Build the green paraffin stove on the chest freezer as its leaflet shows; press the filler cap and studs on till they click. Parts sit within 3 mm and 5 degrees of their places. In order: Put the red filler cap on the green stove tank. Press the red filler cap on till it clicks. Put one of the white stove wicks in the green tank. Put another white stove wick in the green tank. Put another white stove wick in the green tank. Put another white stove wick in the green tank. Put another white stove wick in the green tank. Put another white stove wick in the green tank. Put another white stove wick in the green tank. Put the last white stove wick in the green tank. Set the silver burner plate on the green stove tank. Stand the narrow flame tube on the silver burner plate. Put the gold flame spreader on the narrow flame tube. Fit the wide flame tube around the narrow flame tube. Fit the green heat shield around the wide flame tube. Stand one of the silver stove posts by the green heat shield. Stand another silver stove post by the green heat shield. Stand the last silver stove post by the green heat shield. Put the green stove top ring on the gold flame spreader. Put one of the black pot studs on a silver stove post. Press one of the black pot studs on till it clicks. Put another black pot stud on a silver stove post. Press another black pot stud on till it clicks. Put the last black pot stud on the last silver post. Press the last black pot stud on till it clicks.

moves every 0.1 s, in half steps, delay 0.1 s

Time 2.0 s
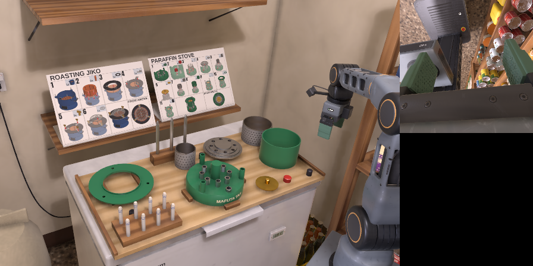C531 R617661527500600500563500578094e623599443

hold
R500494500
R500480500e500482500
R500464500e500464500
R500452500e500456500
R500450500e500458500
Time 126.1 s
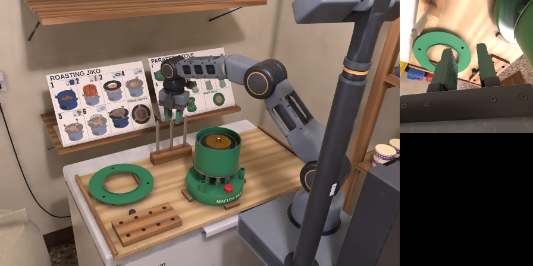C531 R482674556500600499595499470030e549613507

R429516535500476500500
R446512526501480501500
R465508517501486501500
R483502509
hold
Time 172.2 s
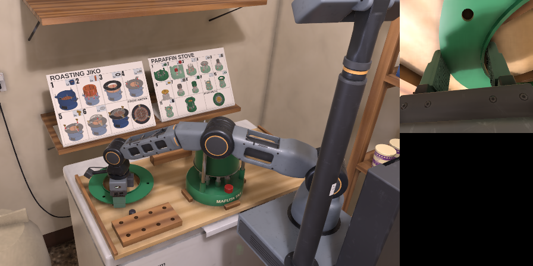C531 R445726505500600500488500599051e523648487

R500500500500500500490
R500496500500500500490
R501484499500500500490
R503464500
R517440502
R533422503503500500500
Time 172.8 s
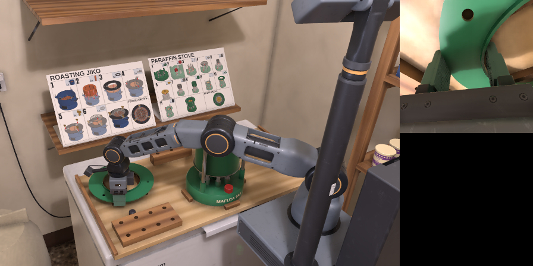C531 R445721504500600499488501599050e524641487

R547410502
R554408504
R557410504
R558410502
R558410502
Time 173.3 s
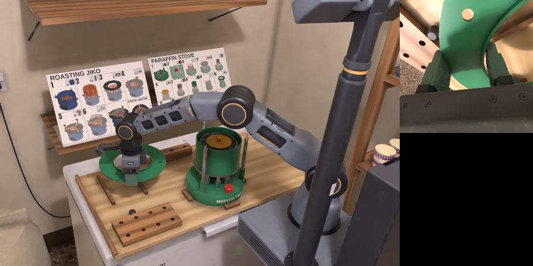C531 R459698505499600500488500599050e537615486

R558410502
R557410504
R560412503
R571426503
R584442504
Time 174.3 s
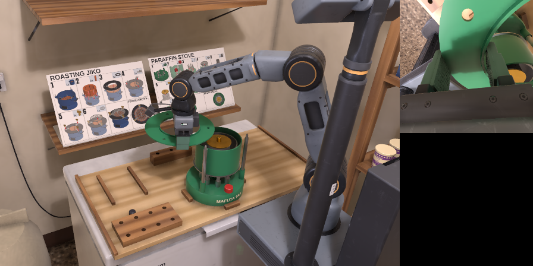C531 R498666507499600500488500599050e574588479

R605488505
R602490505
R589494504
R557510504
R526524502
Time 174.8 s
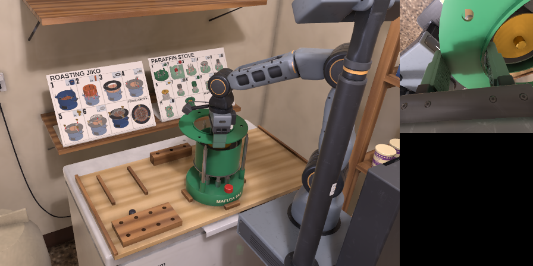C531 R527664507499600500488500599050e597584471

R506518503
hold
R500498500
hold
hold
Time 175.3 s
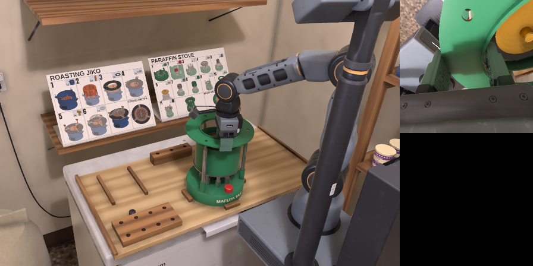C531 R529667508500600500488500599050e597584471

hold
R501506501
R500512503501500499500
R500516503
R501518501
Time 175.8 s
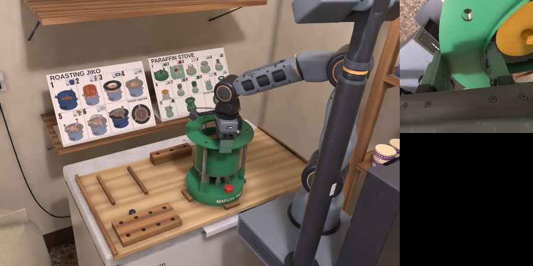C531 R528669508501600500488500599050e596584472

R503522500
R500522500
R500514500
R500504500
hold
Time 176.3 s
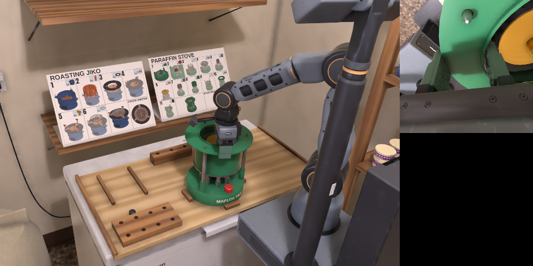C531 R529674508500600500488500599050e594584473

hold
R500500500500500500512
hold
hold
hold
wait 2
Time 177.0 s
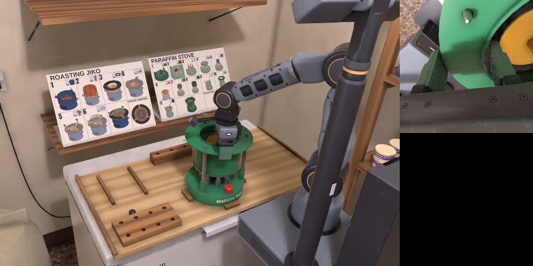C531 R529674508500600500488500599062e594584473

R500498500
R500484500
R499468504500500500476
R495456517500494503500
R491454536500486506500
R485472560499476507500
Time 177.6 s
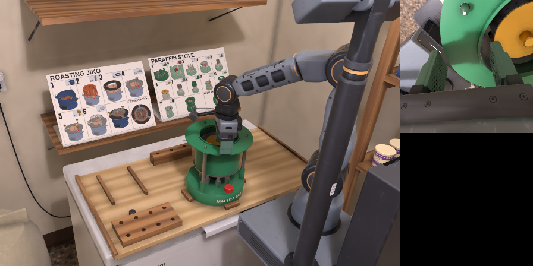C531 R528667510499600500485500599062e596584472

R480494580497470509500
R476504587498468511500
R479504587496466513500
R481502586496466513500
R479504587496466510500
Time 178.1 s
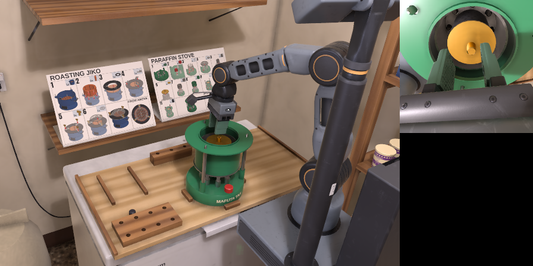C531 R523665532490599495457500590038e585586483

R478504586496466510500
R478504586493466510500
R479506587493466510500
R481510586493466510500
R481514586492466509500
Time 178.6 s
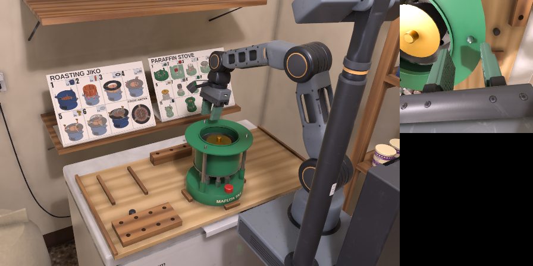C531 R517666556484597484430500572038e574595502

R480522580492466509500
R485550563495474506500
R490578540497484503500
R495594520499492501500
R497602509
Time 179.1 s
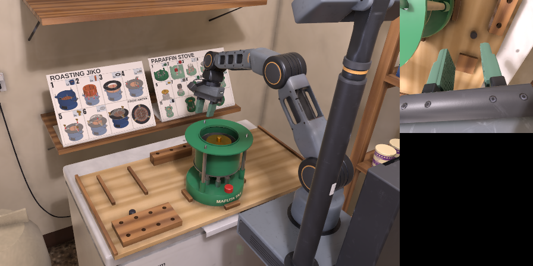C531 R513679572484595475415500553038e566609518

R500604503
R501604501501498501500
R500600503
R500592503
R500570503500500500500
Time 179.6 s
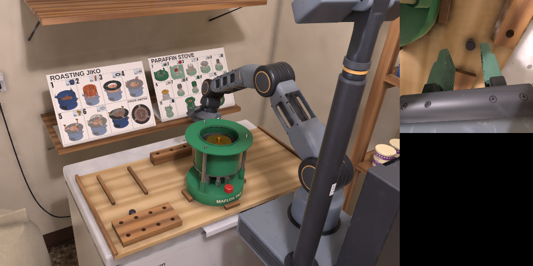C531 R513707573484595474414499552038e562620525

R500544503
R501520501
R500506500
hold
hold
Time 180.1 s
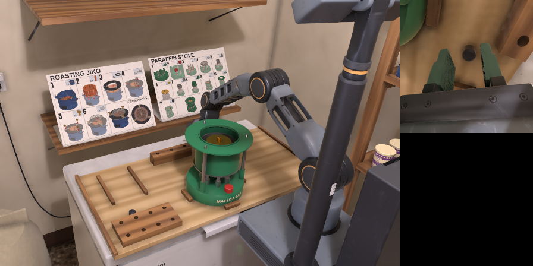C531 R513716574484595474414499552038e561623527

R499516501499498499500
R500534503
R500542503
R500538500
R500524500
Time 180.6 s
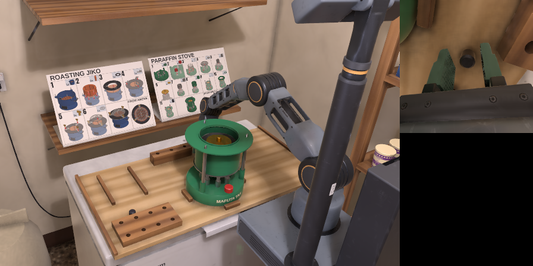C531 R513723574484595473414500551038e559628529

hold
hold
R500498500500500500462
hold
hold
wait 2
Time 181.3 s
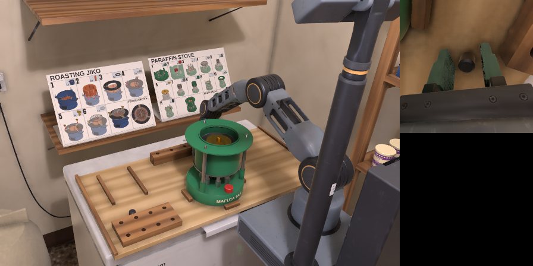C531 R513724574484595473414500551032e559629530

hold
hold
hold
R500498500
R500484500
R500464500
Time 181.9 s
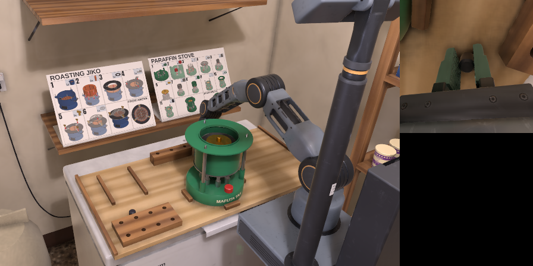C531 R513724574485595473414500551021e559628529

R500434497
R501412496500502500500
R500400494500504500500
R500396494499504501500
R500392494499504501500
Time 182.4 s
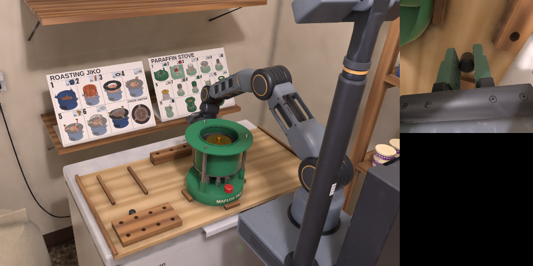C531 R513703573484595474415500553021e563616523

R500392492500506500500
R498394487499512499500
R498398479499516499500
R497408470500522500500
R500418462500528500500
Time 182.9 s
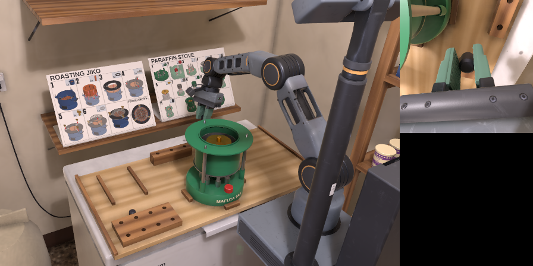C531 R513674569481595476421500562021e569603513

R498440458500534500500
R498462455500536500500
R500474453499536501500
R500476453500536500500
R498480455499536499500
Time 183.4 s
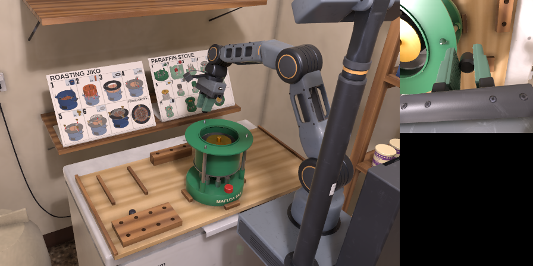C531 R512661557474595483445500584021e576593499

R499486460499532499500
R500504473500520500500
R501520487500510500500
R500518494
hold
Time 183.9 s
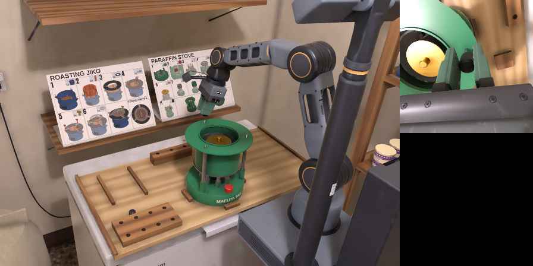C531 R512662550471595489464500593021e579590494

R500500500
hold
hold
R501506499501502501500
R501512499
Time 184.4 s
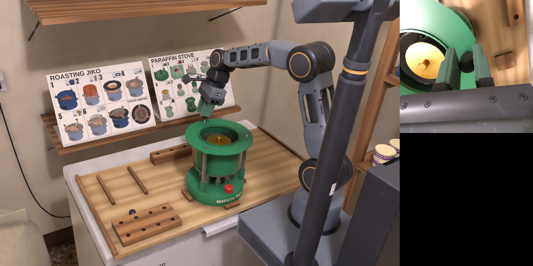C531 R512662549471595489464500593021e579590493

R501514499
R500516500
R500518500
R500520500
hold
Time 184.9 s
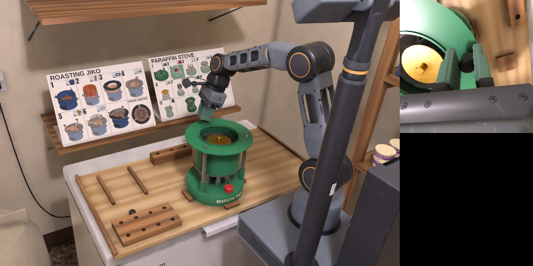C531 R512666549471595490465499593021e578590494

R500504500
hold
hold
R500502500500500500510
R500502500500500500506
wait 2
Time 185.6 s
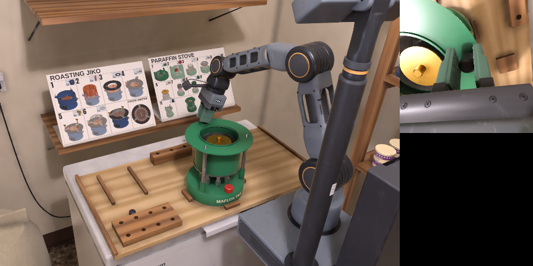C531 R512668549471595490465499594023e578590494

R500500500
R500492500
R500484500500500497500
R501480501505500488500
R503482503508500480500
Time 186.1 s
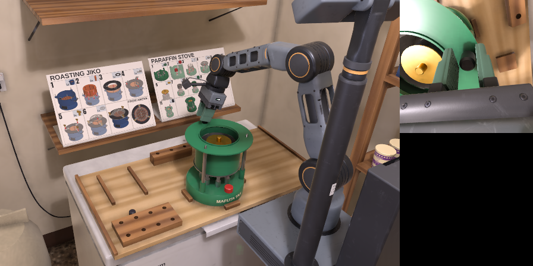C531 R512665549474596491465499594027e578590494

R504486501509500476500
R506490503510500474500
R506492503510500474500
R504494501509500476500
R501496501505500486500
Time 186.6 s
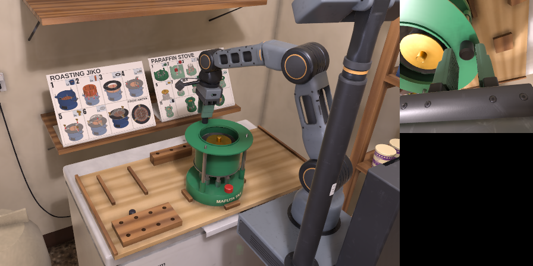C531 R514663550495600499465499594027e575591493

hold
hold
R501502501500500500480
hold
R500500500
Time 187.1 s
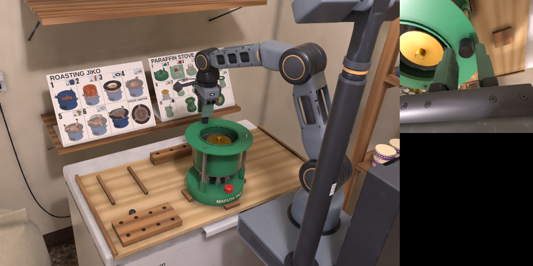C531 R514662550499600501465499594027e574591494

hold
hold
hold
hold
hold
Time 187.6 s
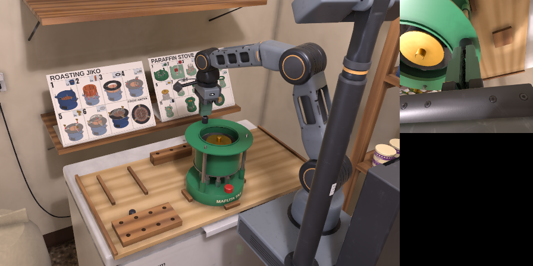C531 R514662550499600501465499594004e574591494

R500502500
R501508499
R501516499
R500520500
R500522500
R500528500
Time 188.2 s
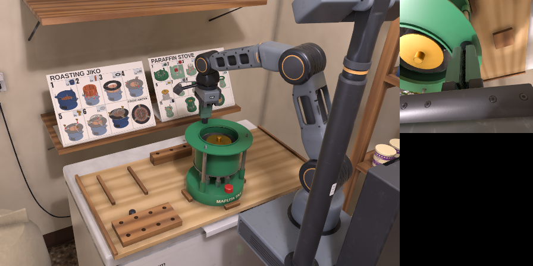C531 R514665550499600501465499593004e573592494

R500536500
R500536500
hold
hold
R500520503
R497500500497502497534
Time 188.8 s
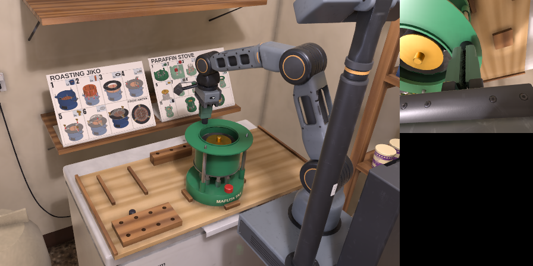C531 R514665550498600501465498593004e573592494

R490480490499508499500
R479464478500514503500
R466476460499524507500
R451502449497532509500
R451514449499532507500
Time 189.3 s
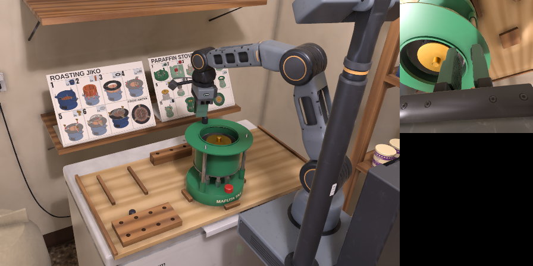C531 R506661542496600500482499598027e573591491

R459514453499530507500
R462512459499528507500
R463512460500526506500
R463514460500524506500
R465512462500524506500
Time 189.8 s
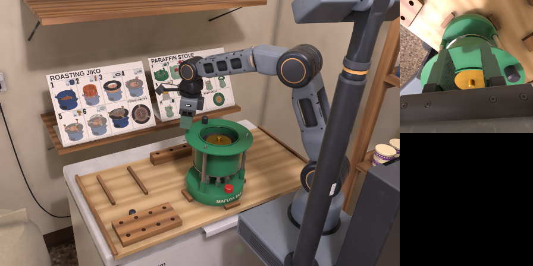C531 R496665530490600502508499600038e570591488

R463512463500526506500
R462514462500526506500
R465520462500524506500
R465528462502526507500
R460546458502528507500
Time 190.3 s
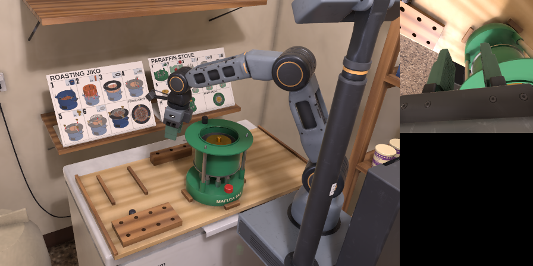C531 R486670520486599506532499595038e565592485

R456564454502530507500
R453576451502534507500
R453580448503534508500
R451580447505534507500
R450580445505536507500
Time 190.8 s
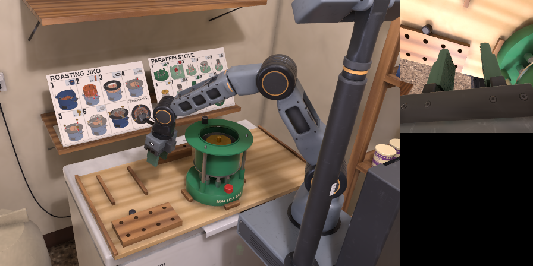C531 R473690507483598514559499581038e553599482

R451580447505536507500
R453580448506536505500
R454576449506534505500
R456572454506532505500
R468556464504524504500
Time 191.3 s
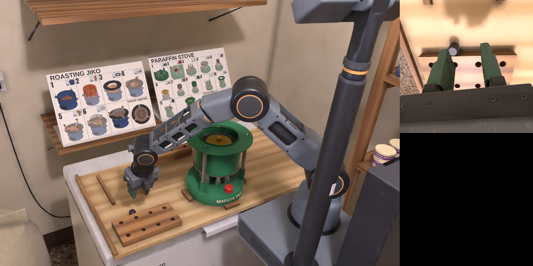C531 R459711493484596525582499557038e536614475

R479536478503516503500
R490516490
hold
hold
hold
hold
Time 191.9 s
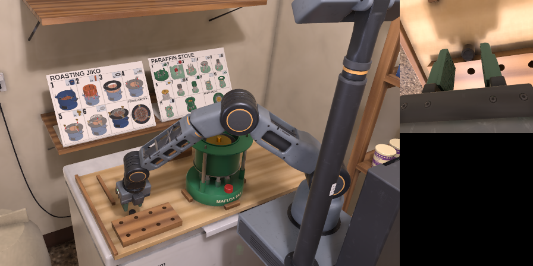C531 R456716490485595527586499551038e533619473

R496516507499502501500
R493532513
R496540510
R500538503
R500524500
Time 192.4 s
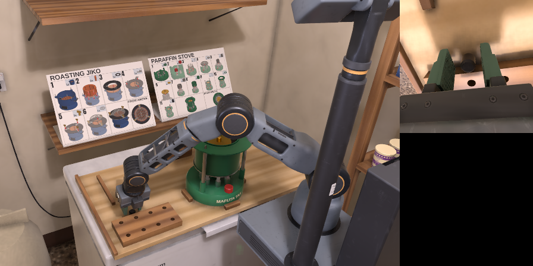C531 R456723491484595526586500551038e530624474

hold
hold
R501498501500500500462
hold
R500500500
hold
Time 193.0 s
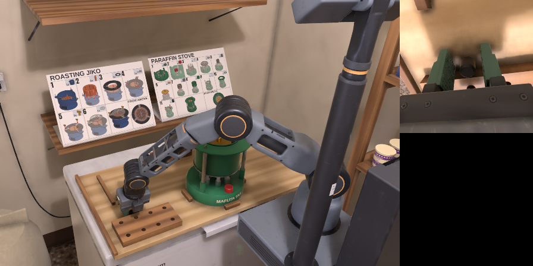C531 R456724492484595527586500551037e529624474

hold
hold
hold
hold
R500496500
R500484500
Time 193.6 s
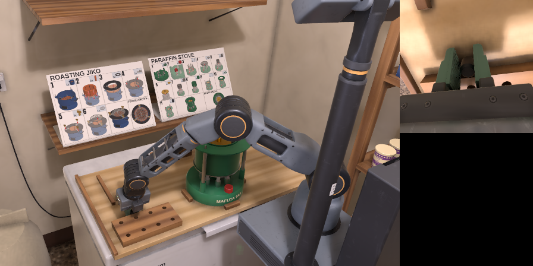C531 R456724492484595527586500551021e530624474

R501466501
R506440503
R516420506
R537414513
R557418520
